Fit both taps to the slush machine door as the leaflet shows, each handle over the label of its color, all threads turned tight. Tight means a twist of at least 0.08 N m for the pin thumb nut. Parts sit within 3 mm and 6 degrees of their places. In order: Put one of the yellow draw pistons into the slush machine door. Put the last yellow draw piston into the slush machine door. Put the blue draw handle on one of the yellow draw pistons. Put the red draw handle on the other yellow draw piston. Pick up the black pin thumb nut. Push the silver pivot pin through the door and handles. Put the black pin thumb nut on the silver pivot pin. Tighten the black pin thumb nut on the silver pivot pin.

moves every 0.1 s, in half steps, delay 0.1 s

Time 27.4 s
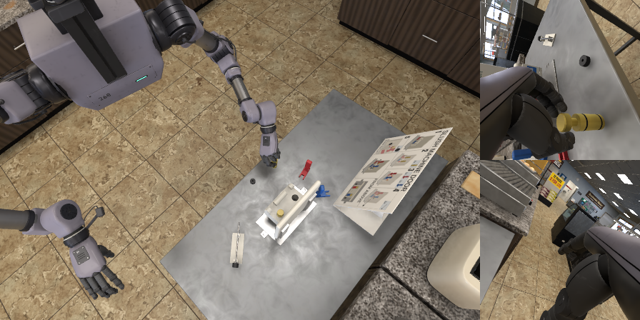C565 R391711260517594471549466420096t515488623i526605624m505606625r484606622l460602603e320611290 L518772375546587480541499591030t515476624i522431625m505430625r489460566l473463560e466707471

Lt500497500i499506500m500505500
Lt500497500m500505500
Lt500496500m500505500
Lt500501500i500500499m500505500
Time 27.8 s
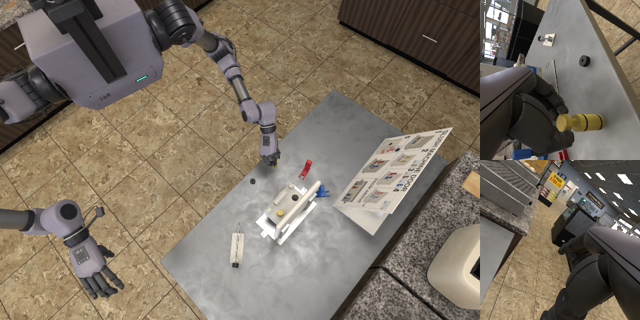C565 R391711260517594471549466420096t515488623i526605624m505606625r484606622l460602603e320611290 L518772375546587480541499591022t515473624i522436626m505436625r489460566l473463560e466707471

Lt500499500i500503499m500501500
Lt501493499i500505499m500502499r500500499l500500499
Lt501486497i499508499m500503498r500500497l500500497
Lt501488497i499506498
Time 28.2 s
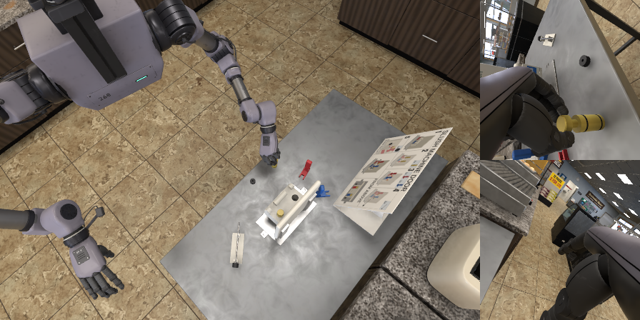C565 R391711260517594471549466420096t515488623i526605624m505606625r484606622l460602603e320611290 L518772375546587480541499591021t515474625i522438625m505438626r489460566l473463559e466707471

L500496500t501488497i499508498m500505498r500500497
L500476500r500500497l500500498
L502452496500502500500l500500498
L508426484498508500500t502488497r500500497l500500498
